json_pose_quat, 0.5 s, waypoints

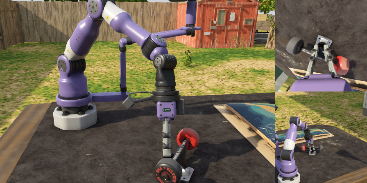R 319 250 57, 25 -1 -97, -95 20 -25, 15. Camera 833 111 371, -94 12 -30, 13 99 0
{"arm": {"position": [0.319, 0.250, 0.057], "rotation": [0.098, -0.628, 0.767, -0.083], "gripper": 0.015}}

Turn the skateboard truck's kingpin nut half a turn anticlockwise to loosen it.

{"arm": {"position": [0.319, 0.250, 0.053], "rotation": [0.088, -0.625, 0.771, -0.086], "gripper": 0.030}}
